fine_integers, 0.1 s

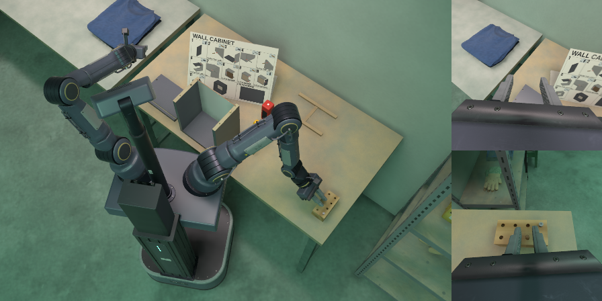R 80 -642 86, -29 -67 -69, -92 39 1, 20. L 536 219 377, 76 2 -65, 3 -100 0, 50. Base. Camera -649 -440 1924, 44 12 -89, 18 -98 -4
7956,-64222,8566,13235,-20022,5633,2000,53553,21879,37678,-28378,-365,-13174,4984,0,0,0

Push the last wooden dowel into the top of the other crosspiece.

7997,-64303,7370,13283,-19995,5645,2000,53554,21851,37681,-28376,-363,-13170,4984,0,-10,-1
